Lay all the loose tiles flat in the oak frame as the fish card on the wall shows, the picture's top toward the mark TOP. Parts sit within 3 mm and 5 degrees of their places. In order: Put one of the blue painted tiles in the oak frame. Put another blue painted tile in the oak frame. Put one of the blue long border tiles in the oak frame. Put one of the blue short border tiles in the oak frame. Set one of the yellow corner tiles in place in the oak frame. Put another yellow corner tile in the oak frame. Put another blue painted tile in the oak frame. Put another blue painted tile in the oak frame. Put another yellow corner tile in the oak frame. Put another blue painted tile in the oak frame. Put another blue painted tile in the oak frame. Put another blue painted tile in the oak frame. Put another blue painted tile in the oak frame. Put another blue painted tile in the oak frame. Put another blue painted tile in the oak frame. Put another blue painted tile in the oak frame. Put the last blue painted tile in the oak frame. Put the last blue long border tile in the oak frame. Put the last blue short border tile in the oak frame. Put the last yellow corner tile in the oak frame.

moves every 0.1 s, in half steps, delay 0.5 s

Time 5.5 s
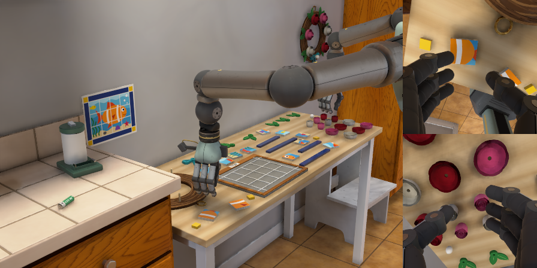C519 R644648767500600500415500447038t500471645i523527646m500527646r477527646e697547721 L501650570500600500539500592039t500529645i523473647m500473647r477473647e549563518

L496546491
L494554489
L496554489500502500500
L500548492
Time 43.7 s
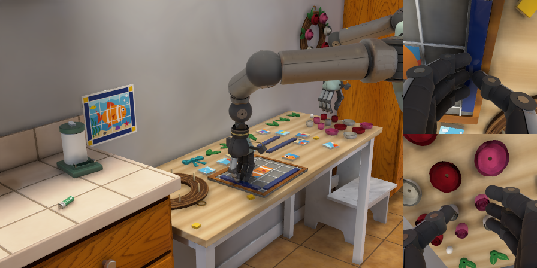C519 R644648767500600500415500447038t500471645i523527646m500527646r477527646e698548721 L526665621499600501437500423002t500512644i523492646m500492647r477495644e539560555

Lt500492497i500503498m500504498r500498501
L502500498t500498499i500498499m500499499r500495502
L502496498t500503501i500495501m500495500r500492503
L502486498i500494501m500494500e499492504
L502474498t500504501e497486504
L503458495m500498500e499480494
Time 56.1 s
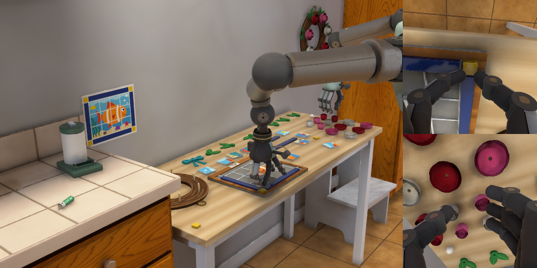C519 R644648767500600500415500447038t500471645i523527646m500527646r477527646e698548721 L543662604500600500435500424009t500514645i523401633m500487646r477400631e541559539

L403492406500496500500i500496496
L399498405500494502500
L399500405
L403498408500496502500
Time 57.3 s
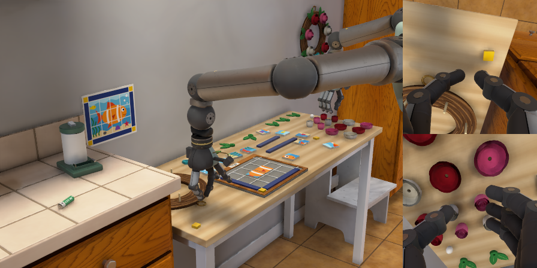C519 R644648767500600500415500447038t500471645i523527646m500527646r477527646e697548721 L494650557501600500441501419011t500515645i523400632m500486647r477400631e551558515

hold
hold
L504496501
hold
hold
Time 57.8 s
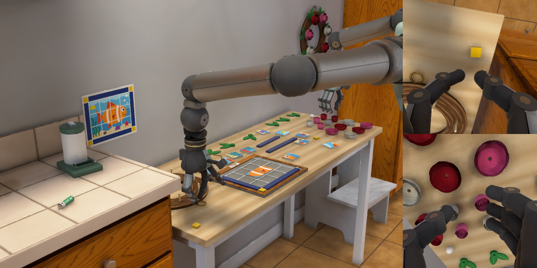C519 R644648767500600500415500447038t500471645i523527646m500527646r477527646e697548721 L491650554500600500441500419011t500515645i523400632m500486647r477400631e550557516

hold
L502514498500498500500
L501532496
L500548492498496500500
L498554491498494502500
L497554493500496502500
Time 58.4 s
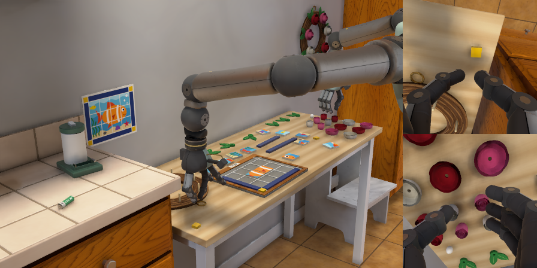C519 R644648767500600500415500447038t500471645i523527646m500527646r477527646e697548721 L491650555500600500441500419011t500515645i523400632m500486647r477400631e550557516

L501550494
L503534496
L502520498
L502508500
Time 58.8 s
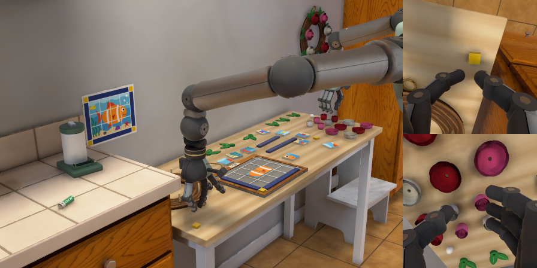C519 R644648767500600500415500447038t500471645i523527646m500527646r477527646e697548721 L491658553500600499443500418011t500515645i523400632m500486647r477400631e549558518

L504502501
hold
Lt500501501
Lt500500501i500497497m500502500r500498498
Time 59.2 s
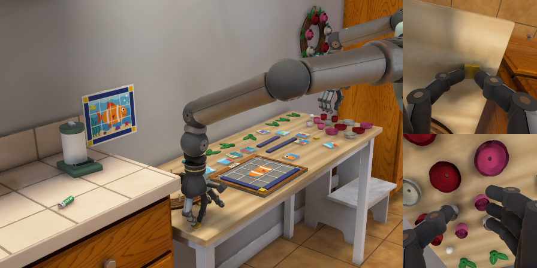C519 R644648767500600500415500447038t500471645i523527646m500527646r477527646e698548721 L490667552500600499444499417011t500515645i523400632m500486647r477400631e548560521

Lt500496501m500506500
hold
Lt500495500i500497497m500501499
Lt500494500m500500499
Lt500493499
L504504501
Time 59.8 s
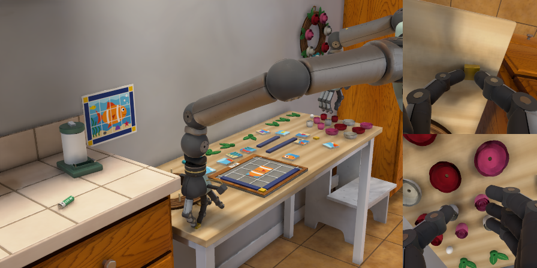C519 R644648767500600500415500447038t500471645i523527646m500527646r477527646e697548721 L490668552499600499444499417010t500514644i523400632m500486647r477400631e548560521

Lt500496498m500505498
Lt500494497i500499499m500512495r500499499
Lt500494497i500501501m500513495r500501501
Li500503502m500513495r500503502
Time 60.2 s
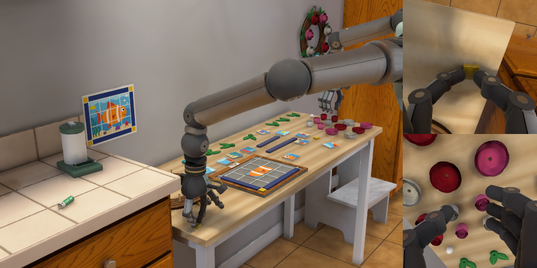C519 R644648767500600500415500447038t500471645i523527646m500527646r477527646e697548721 L490668552499600499444499417008t500513646i523401632m500487647r477401632e548560521

Lt500493497i500503502m500514495r500504503
Lt500492496i500504503m500515494r500504503
Lt500491496i500507505m500516493r500506505
Lt500490495m500518492r500507505
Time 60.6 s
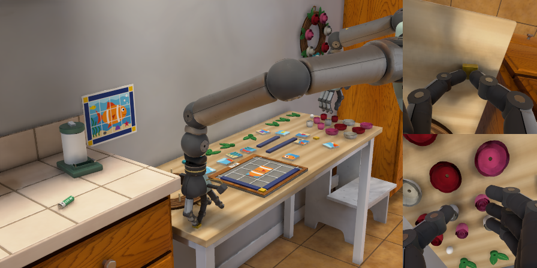C519 R645648767500600500415500447038t500471645i523527646m500527646r477527646e697548721 L490668553499600499444499417003t500509644i523401633m500488646r477401632e548560521

Lt500489495i500506504m500519492
Li500505503m500520491
Li500504503r500503502
L502502498i500504502r500503502
L502498498
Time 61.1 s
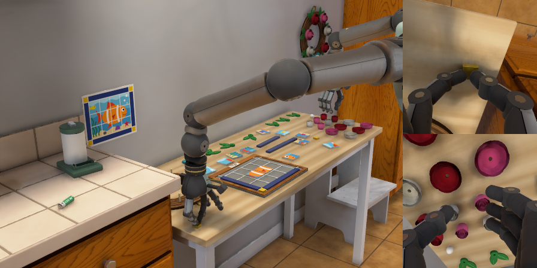C519 R645648767500600500415500447038t500471645i523527646m500527646r477527646e697548721 L490668553499600499444499417003t500509644i523408638m500489646r477407637e548560521

L502488498i500500499
L502476498t500488494i500502501
L507460504i500504502
L516452513
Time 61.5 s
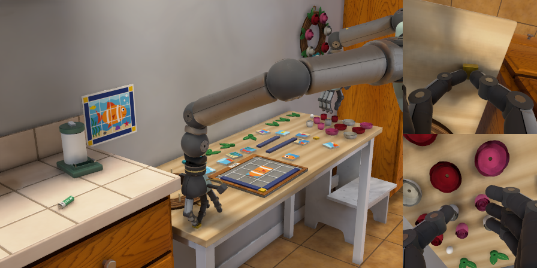C519 R644648767500600500415500447038t500471645i523527646m500527646r477527646e697548721 L490668553499600499444499417003t500509644i523413641m500489646r477412640e548560521

L536456534
L554468552i500503501
L572480574500502500500
L586490587500504500500
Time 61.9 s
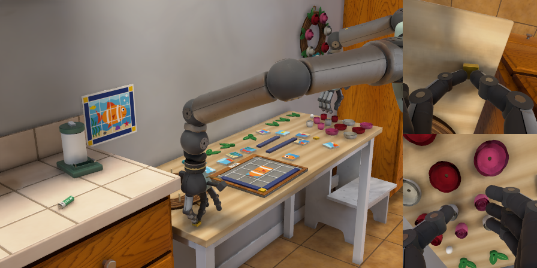C519 R644648767500600500415500447038t500471645i523527646m500527646r477527646e697548721 L490666552499600499444499417002t500509645i523415642m500489646r477414642e548560520

L595496593500504498500
L595498593e479492534
L598500596500504498500e476488548
L595498595
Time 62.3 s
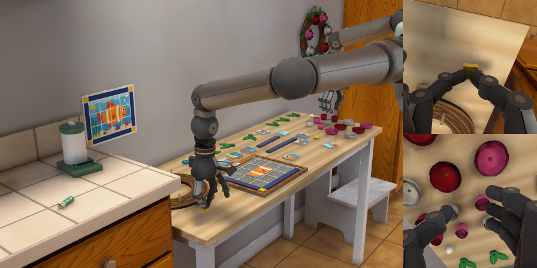C519 R644648767500600500415500447038t500471645i523527646m500527646r477527646e698548721 L497658559499600499444499417002t500509645i523420644m500489646r477414642e550558516

L593498593500504498500
L593498591
L595498593500502500500
L593498591500504500500e477494601
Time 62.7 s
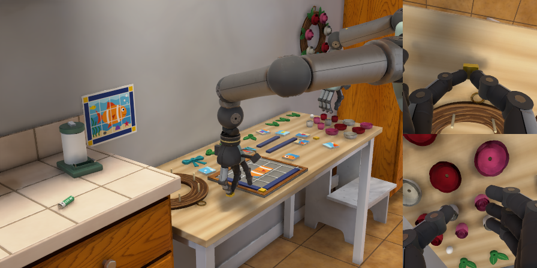C519 R644648767500600500415500447038t500471645i523527646m500527646r477527646e697548721 L519657582499600499442499419002t500509645i523422645m500489646r477414642e548558520

L593498593e483496611
L591498593500502498500e490498616
L593498593500504498500
L593498593
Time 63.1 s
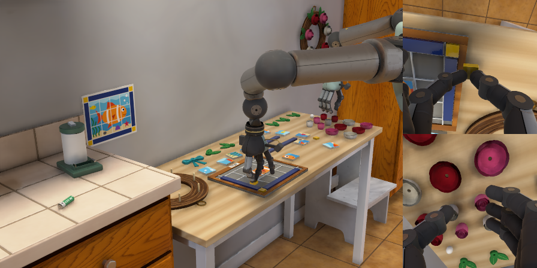C519 R644648767500600500415500447038t500471645i523527646m500527646r477527646e697548721 L538657603499600499440499420002t500509645i523422645m500489646r477414642e543557534

L589500590500504500500
L584504585e527488624
L567516569e530490602
L549524551502502500500e525508575
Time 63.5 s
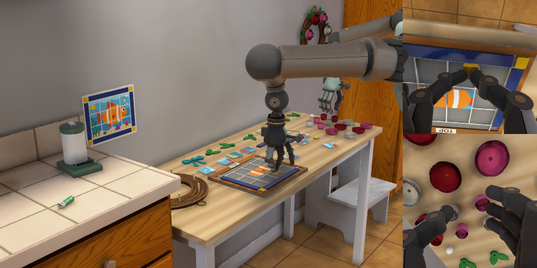C519 R644649767500600500415500447038t500471645i523527646m500527646r477527646e698548721 L556657622499600499438499422002t500509645i523422645m500489646r477414642e539556557

L531526527
L512518511
L502510500
hold
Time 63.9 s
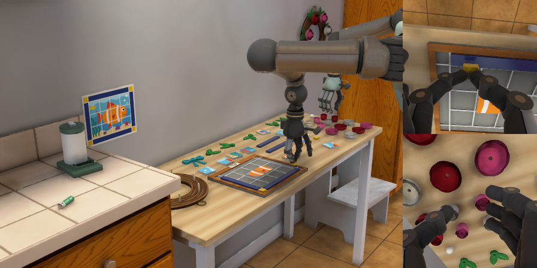C519 R644648767500600500415500447038t500471645i523527646m500527646r477527646e698548721 L575657642499600499436499423002t500509645i523422645m500489646r477414642e543556585

L500500498
hold
hold
hold
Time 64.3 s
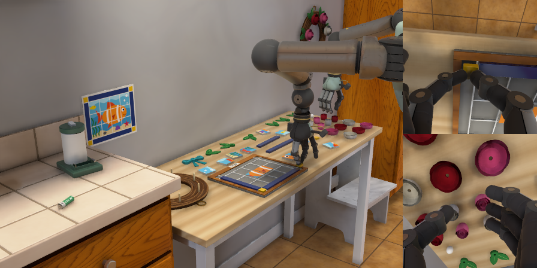C519 R645648767500600500415500447038t500471645i523527646m500527646r477527646e698548721 L583663650499600499435499424002t500509645i523422645m500489646r477414642e547558596

L499498496
L497498495
hold
hold
hold
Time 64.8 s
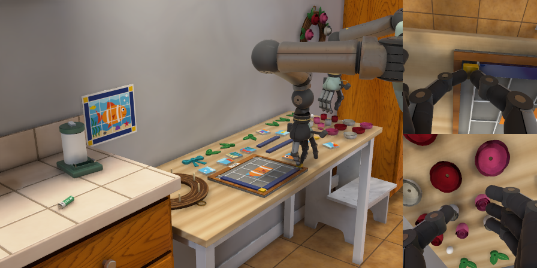C519 R645648767500600500415500447038t500471645i523527646m500527646r477527646e698548721 L583663650499600500435499424002t500509645i523422645m500489646r477414642e547559596

L502502500
L504504503
L504508503
L504512501500502500500
L502512498
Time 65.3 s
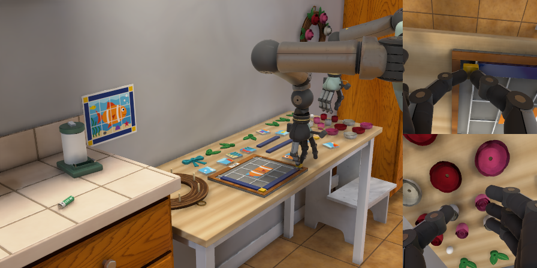C519 R645648767500600500415500447038t500471645i523527646m500527646r477527646e698548721 L582663650499600500435499424002t500509645i523422645m500489646r477414642e547559595

L502510498
hold
hold
hold
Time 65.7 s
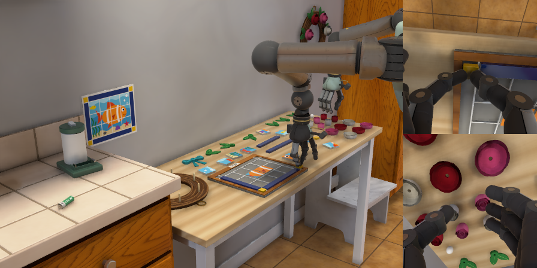C519 R645648767500600500415500447038t500471645i523527646m500527646r477527646e698548721 L583665651499600500435499424002t500509645i523422645m500489646r477414642e547559596

Lt500489495i500498499m500517492r500498499
L500500498t500496498i500489494m500509496r500492495
Lt500503499i500483490m500501499r500489492
L500496498t500505500i500484490m500497500
L500488498t500506501i500487491r500493495
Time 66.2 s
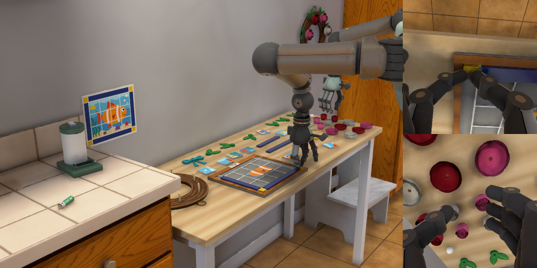C519 R645648767500600500415500447038t500471645i523527646m500527646r477527646e698548721 L583666651499600500435499424002t500509645i523422645m500489646r477414642e547561597

L500474498t500505501i500490493
L498458502t500502501i500493494
L492448507t500501500r500495495
L482446517r500495495
L474450525e505454507
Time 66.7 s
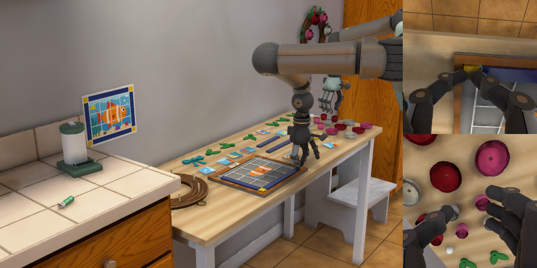C519 R645649767500600500415500447038t500471645i523527646m500527646r477527646e698548721 L583666651499600500435499424003t500510644i523410639m500490646r477408638e547560597

L477464524e508454512
L484480517e508470512
L491492506e505488507
L498496502
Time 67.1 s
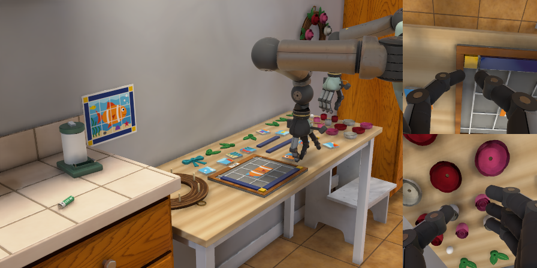C519 R645648767500600500415500447038t500471645i523527646m500527646r477527646e698548721 L582658652499600500435499424011t500515645i523399630m500487646r477402633e547556596

L500498498
hold
hold
Lt500509503i500504503m500491503r500503503
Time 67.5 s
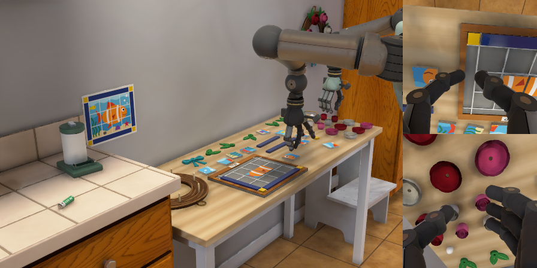C519 R645648767500600500415500447038t500471645i523527646m500527646r477527646e698548721 L577650657499600500435499424011t500515645i523398629m500487646r477398629e548548597

Lt500524506i500513510m500475505r500512510
Lt500548504i500522515m500455504r500522515
Lt500553498i500523514m500456500r500525515
Lt500543495i500518510m500461495r500519510
Lt500524494
Lt500512495i500505502m500487496
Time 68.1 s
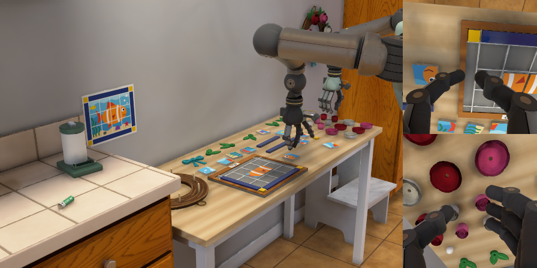C519 R645648767500600500415500447038t500471645i523527646m500527646r477527646e698548721 L577650657499600500435499424011t500515645i523398629m500486646r477398629e548547597

Lt500505498
Lt500501498i500503500m500500499r500503500
L498498500500510500500t500496499i500505500m500505500r500506500
L498498502500522500500t500492500i500508500m500509500r500508500
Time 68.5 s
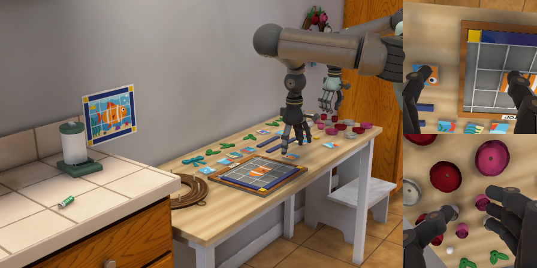C519 R645648767500600500415500447038t500471645i523527646m500527646r477527646e698548721 L577650657499600500435499424108t500564649i523421644m500439650r477422645e548547597

L495498503500542500500t500490500i500510500m500510500r500510500
L493498505500562500500t500489500i500511500m500511500r500510500
L492498509500576500500t500491500i500511500m500511500r500511500e506486509
L492498511500588500500t500493500i500511500m500511500r500511500e510478512
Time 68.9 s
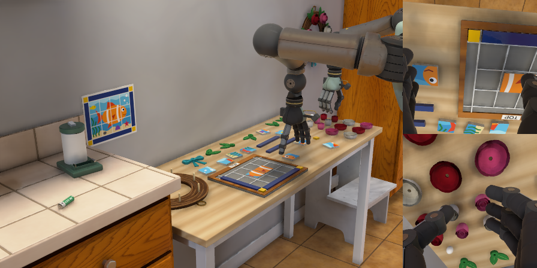C519 R645648767500600500415500447038t500471645i523527646m500527646r477527646e698548721 L577650657499600500435499424126t500575645i523427646m500427647r477426647e548547597

L490500508500590500500t500494500i500511500m500511500r500511500e510480512
L488500508500592500500t500494500i500512500m500511500r500511500e510482512
L490498510500592500500t500493500i500512500m500512500r500511500e510482512
L490498510500592500500t500492499i500512500m500512500r500511500e511484515
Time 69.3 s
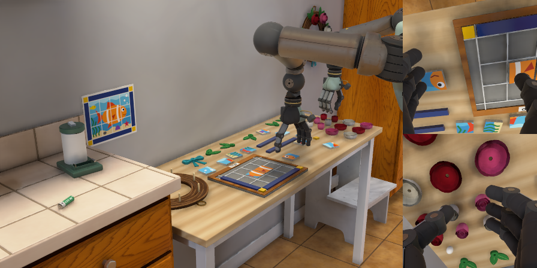C519 R645648767500600500415500447038t500471645i523527646m500527646r477527646e698548721 L576650658500600500415499447109t500565645i523438647m500438647r477438647e549546598

L490498508500584500500t500491499i500512500m500512500r500511500e510486512
L493500505500570500500t500491500i500512500m500512500r500512500e510486512
L495498505500550500500t500490500i500512500m500511500r500512500
L496498501502530500500t500490500i500505500m500505500r500505500
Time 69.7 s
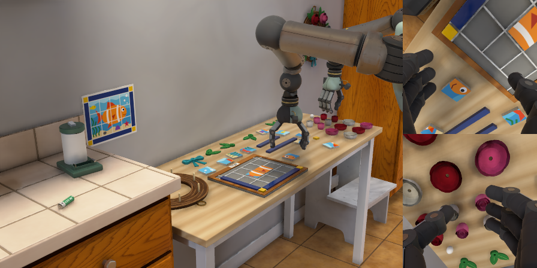C519 R645648767500600500415500447038t500471645i523527646m500527646r477527646e698548721 L574650660500600500401500511088t500557646i523451647m500451647r477450647e551541600

L498500498502514500500t500490500i500505500m500505500r500505500
L498498498500504500500t500490500r500504500
L500498498t500489500
Lt500498499i500502499m500502499r500503499
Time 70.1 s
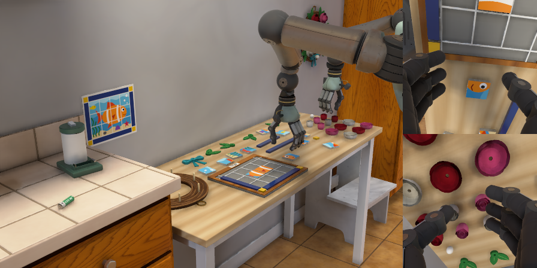C519 R645648767500600500415500447038t500471645i523527646m500527646r477527646e698548721 L572650663500600499422500563069t500550645i523463647m500463647r477461647e553538603

Lt500494499i500504499m500504499r500504499
Lt500498500i500501500m500500499r500500499
Lt500499500r500499500 B502502500
Lt500494499i500501500m500501500r500502500 B506509500
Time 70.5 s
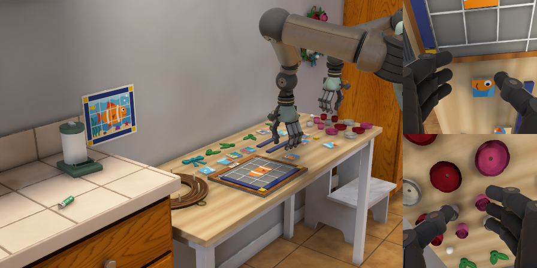C519 R645648767500600500415500447038t500471645i523527646m500527646r477527646e698548721 L571650663500600500436500577049t500538645i523471647m500472647r477470647e553537603

Lt500499500i500499500m500499500r500499500 B512520500
Lt500499500r500500501 B519530500
Lt500499501m500498501r500498501 B525538500
Lr500499500 B530545500
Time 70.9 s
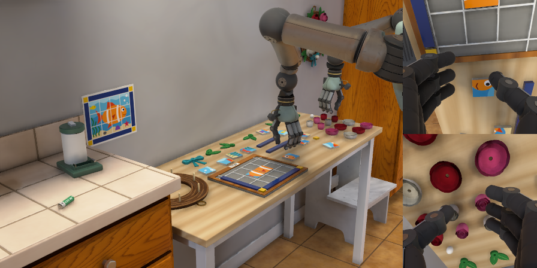C519 R645648767500600500415500447038t500471645i523527646m500527646r477527646e698548721 L571650663500600500436500577041t500533645i523474646m500474646r477474646e553537603

Lt500499500 B533550500
B534552499
B535554499
B535554500
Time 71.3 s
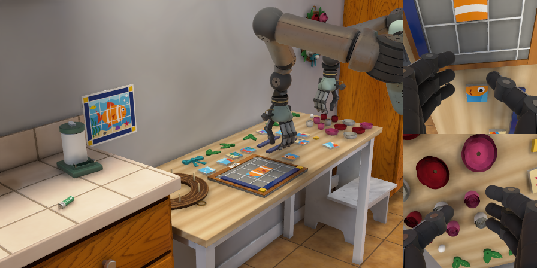C519 R636648766499600500415499447038t500471645i523527646m500527646r477527646e688548720 L563650662499600500436500577039t500530644i523474646m500474646r477474646e544537602

B532550500
B530546500
B525538500
B521531500
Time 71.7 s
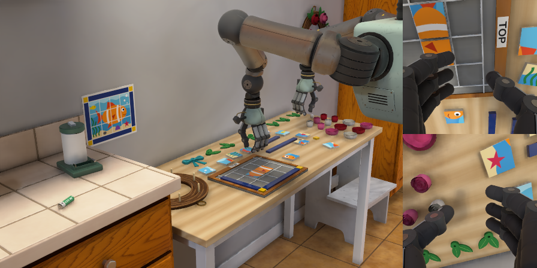C519 R611649763500600500415500447038t500471645i523527646m500527646r477527646e664548717 L537650659500600500436500577040t500529645i523473646m500472647r477473646e520537599

B514522500
B507512500
hold
hold
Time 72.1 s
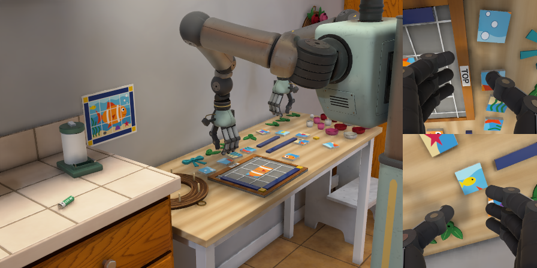C519 R585648759500600500415500447038t500471645i523527646m500527646r477527646e638548713 L511650655500600500436500577039t500529645i523473646m500472647r477473646e494537595

hold
hold
hold
hold
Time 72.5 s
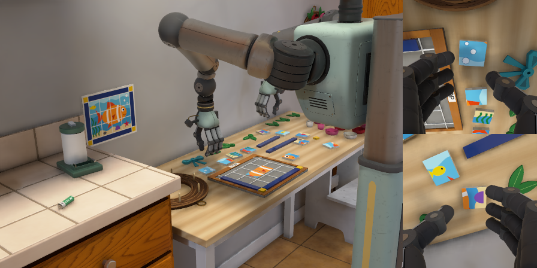C519 R573648757500600500415500447038t500471645i523527646m500527646r477527646e626547712 L499650654500600500436500577039t500529645i523473646m500472647r477473646e481537593

hold
hold
hold
hold
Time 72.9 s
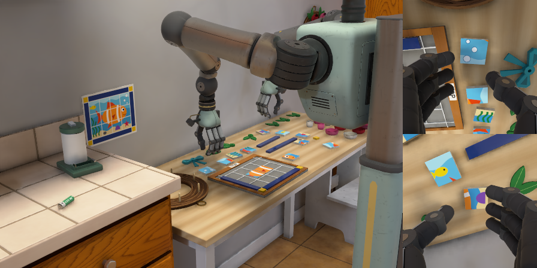C519 R574648757499600500415499447038t500471645i523527646m500527646r477527646e626548711 L500650654500600500436500577039t500529645i523473646m500472647r477473646e482537593

L498514500
L498532500
L500548500
L497554504502498500500
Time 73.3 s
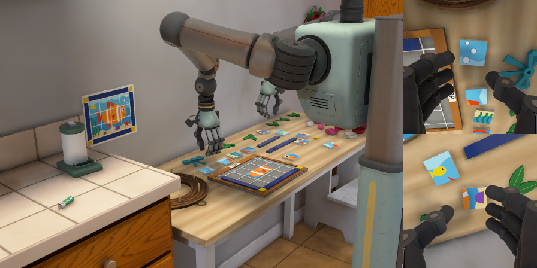C519 R573648757500600500415500447038t500471645i523527646m500527646r477527646e626548711 L499650654500600500436500577039t500529645i523473646m500472647r477473646e482537593

L498554502
L498548500
L502536500
L500522498
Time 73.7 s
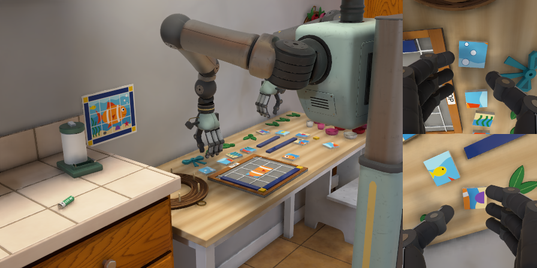C519 R573648757500600500415500447038t500471645i523527646m500527646r477527646e626548711 L499653654500600499436500577039t500529645i523473646m500472647r477473646e482539594

L500510498
hold
hold
Li500499501m500501500
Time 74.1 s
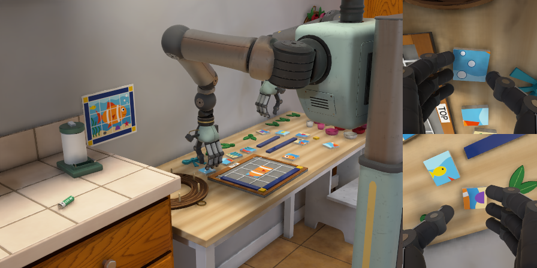C519 R573648757500600500415500447038t500471645i523527646m500527646r477527646e626548711 L499665654500600500435500576039t500529645i523473646m500472647r477473646e482547597

L500498498
L500482498r500500501
L500462498
L498438498
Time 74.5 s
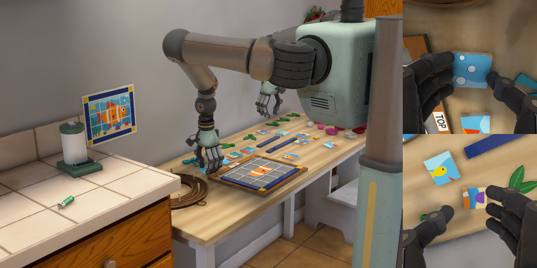C519 R573648757499600500415500447038t500471645i523527646m500527646r477527646e626548711 L499668655500600500435500576039t500529645i523473646m500472647r477473646e482549598

L501426496
L500432498
L498448500r500500499
L498472500
hold
